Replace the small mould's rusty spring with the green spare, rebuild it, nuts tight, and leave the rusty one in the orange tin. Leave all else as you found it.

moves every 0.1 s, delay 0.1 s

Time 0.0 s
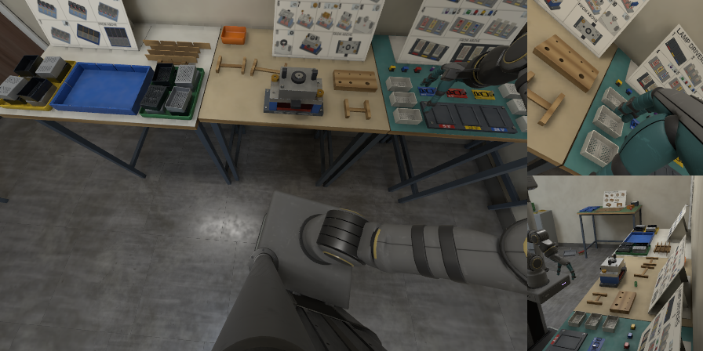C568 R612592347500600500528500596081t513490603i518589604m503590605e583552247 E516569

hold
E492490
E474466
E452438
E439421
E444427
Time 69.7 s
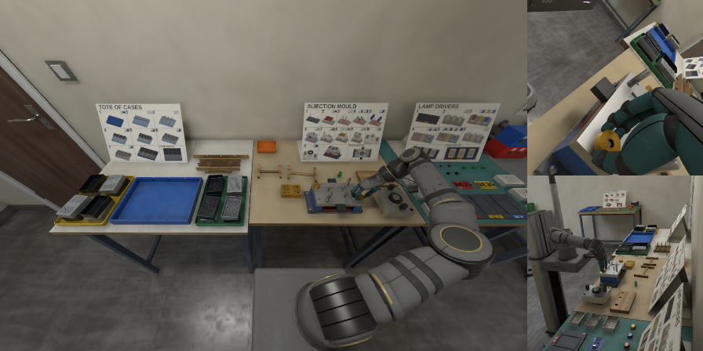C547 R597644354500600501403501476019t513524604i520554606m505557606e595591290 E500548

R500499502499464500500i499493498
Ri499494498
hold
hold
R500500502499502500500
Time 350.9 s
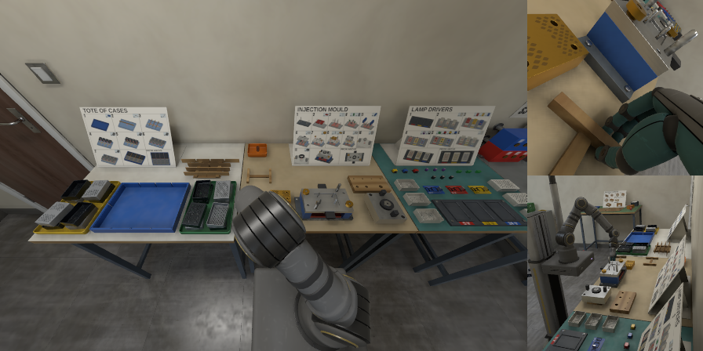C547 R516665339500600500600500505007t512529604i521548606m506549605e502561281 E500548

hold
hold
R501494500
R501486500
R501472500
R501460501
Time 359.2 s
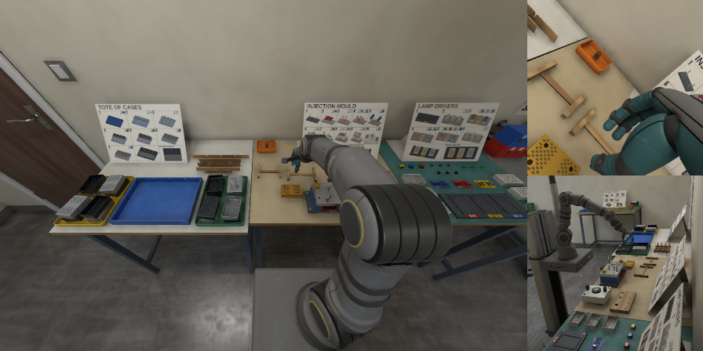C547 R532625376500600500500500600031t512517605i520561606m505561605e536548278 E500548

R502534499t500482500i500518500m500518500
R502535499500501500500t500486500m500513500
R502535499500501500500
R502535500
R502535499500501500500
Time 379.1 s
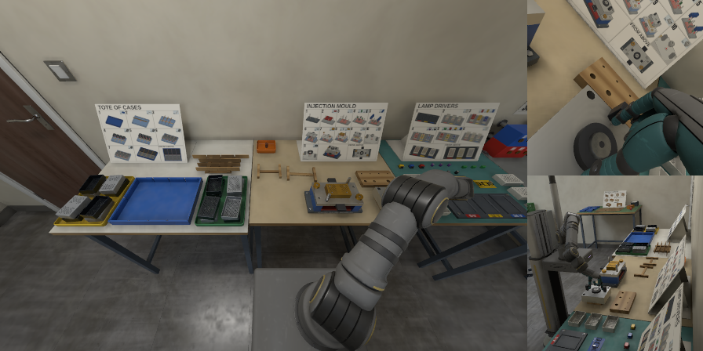C547 R639649358501600501500499600040t513504607i514576607m505537563e575574302 E500548

Rt503457478i501540478
Rt502455477i500541477
Rt501456477i500541476
Rt501456478
Rt501457478i500542476
Ri500542476
Rt500458479i500542476
Ri500542476
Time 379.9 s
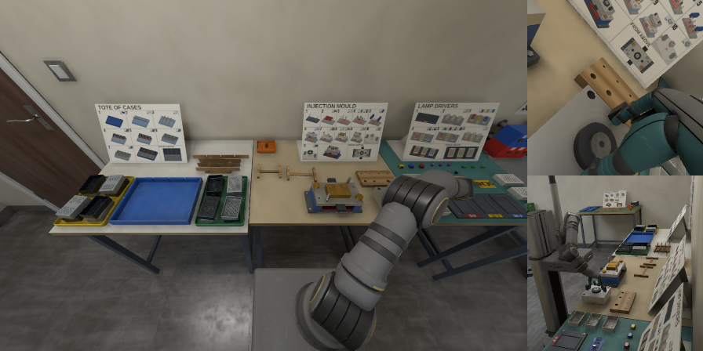C547 R639648358500600501500499600040t513504607i513576607m505537563e575574302 E500548

Rt501458480i500542476
Ri500542476
Rt501459480
Rt502459481
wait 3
Rt503460482i501542476
Ri501542476
Ri501542476
Ri500542476
Ri500542476
Ri500542476
Ri500542476
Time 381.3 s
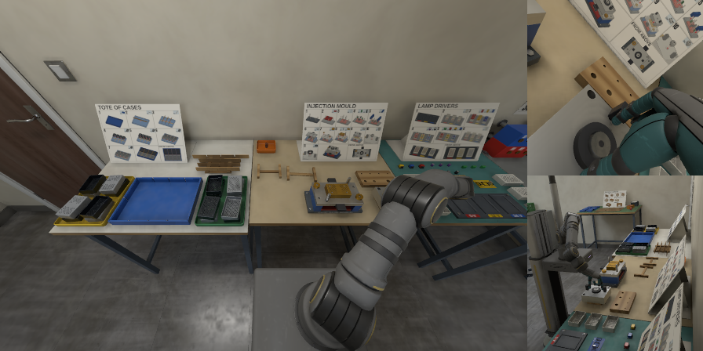C547 R639648358501600500500500600040t514504607i513576607m505537563e575574302 E500548

Rt503459482i500542476
Rt503459482
Ri499541476
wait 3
Rt503458481
hold
hold
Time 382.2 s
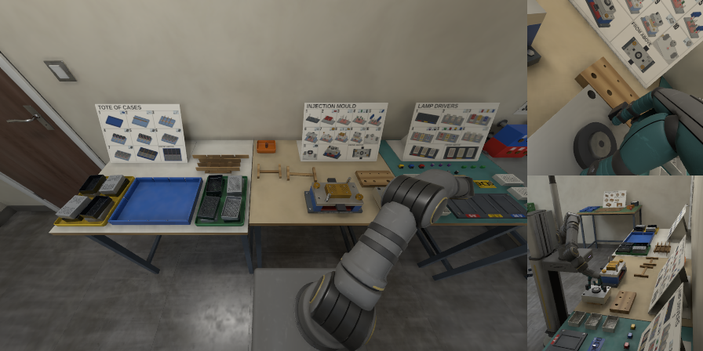C547 R639648358501600500499500600040t514504607i513576607m505537563e575574302 E500548

Rt504458481
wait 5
Rt504457480i500542476
Ri500542476
Ri500542476
Ri500542476
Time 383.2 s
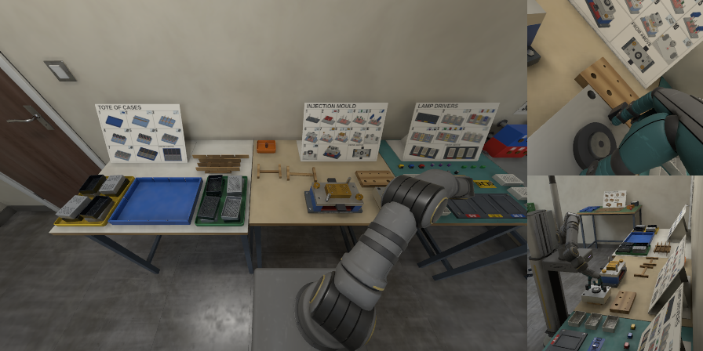C547 R639648358501600500499500600040t514504607i513575607m505537563e575574302 E500548

R499500500t504457479
R499499500
Rt504456479
R499498500
hold
Rt503456478
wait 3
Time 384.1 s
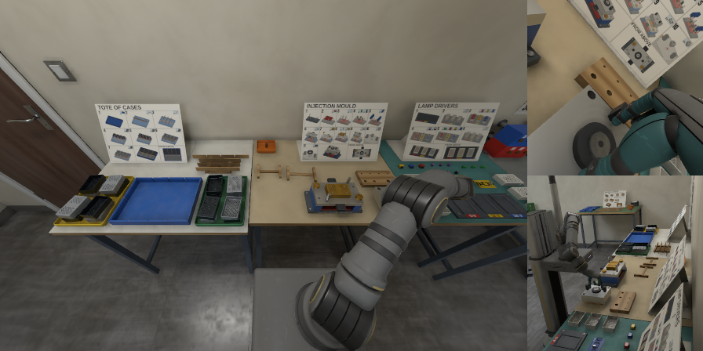C547 R639648358500600500500500600040t515503607i513575607m505537563e575574302 E500548

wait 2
R500497500
Ri499543476
R500495500t501457478i499543476
R499493500i499543476
R499491500t501457479i499543476
R499489500t501458479i499543476
R500488500i499543476
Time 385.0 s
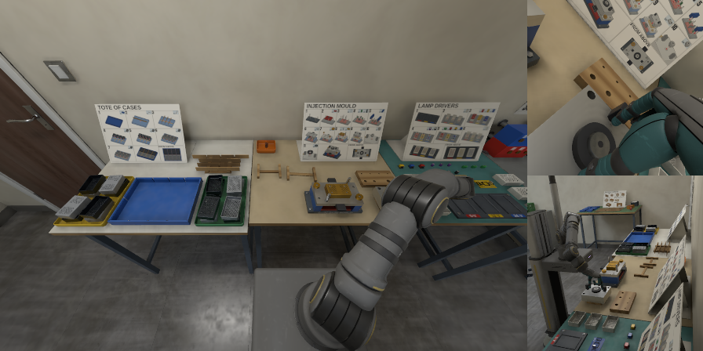C547 R639647358501600500500500600040t516503607i513575607m505537563e574574302 E500548

R500489500t500458479
R499491500
hold
R499495499t500459480
Ri499543476
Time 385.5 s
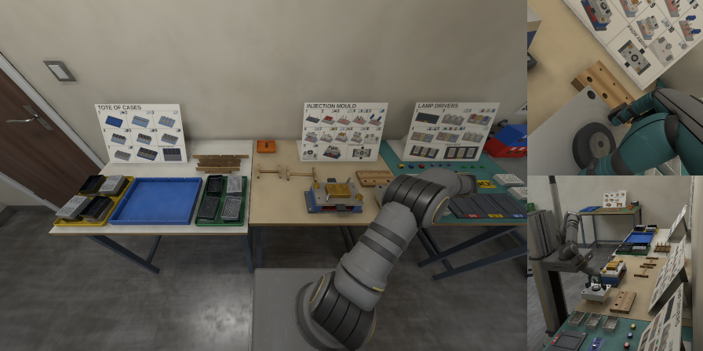C547 R639645358501600500500500600040t515503607i513575607m505537563e574573301 E500548

Ri499543476
Ri499543476
Rt500460481
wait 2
Rt500460481
Ri500542476
hold
Rt501461482
Rt500461482
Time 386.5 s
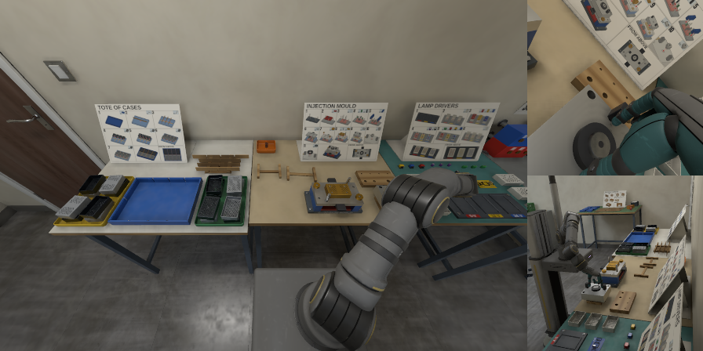C547 R639645358501600500500500600040t514504607i513575607m505537563e574573301 E500548

hold
Rt500461482
hold
Ri499542476
Rt500462482
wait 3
Ri500542476
Ri500542476
Ri500542476
Ri500542476
R499493500i500542476
R499489500i500542476
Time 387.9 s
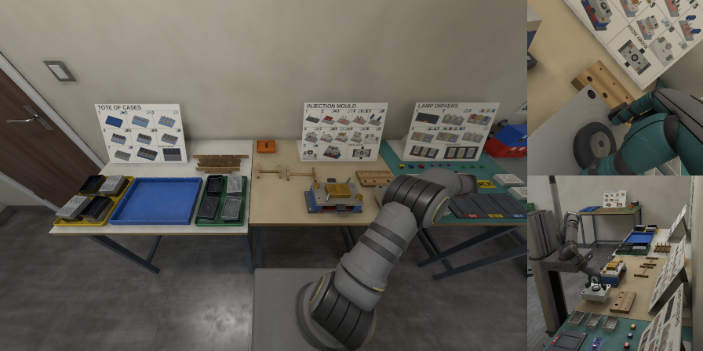C547 R639645358501600500500500600040t514504607i513576607m505537563e574573301 E500548

R499481500i500542476
R499474499
R499467499
R499462499i499542476
R499459500t501461482i499542476
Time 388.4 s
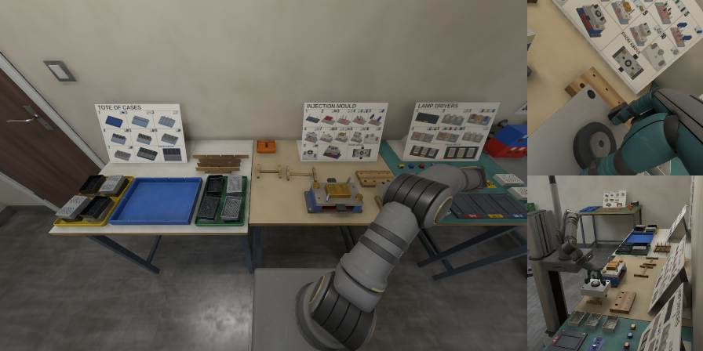C547 R639636358501600500500500600040t514504607i513576607m505537563e573570300 E500548

R499457500t501461483i499542476
R495458500500497500500i499542476
R491459500500494500500
R484464501500489500500i500541476
R478470501500484500500i500540477
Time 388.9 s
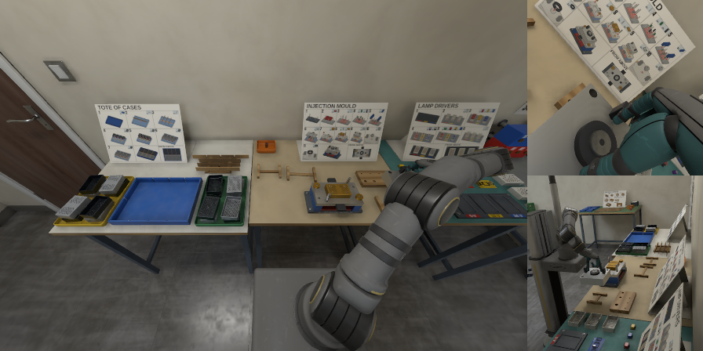C547 R637620358501600500494500600038t515507607i513578607m505537563e571567297 E500548

R473479502500481501500t500458482
R471486502500480501500
R471491501500480501500t501457482
R471494501500480500500
R472496501500480500500t501457481
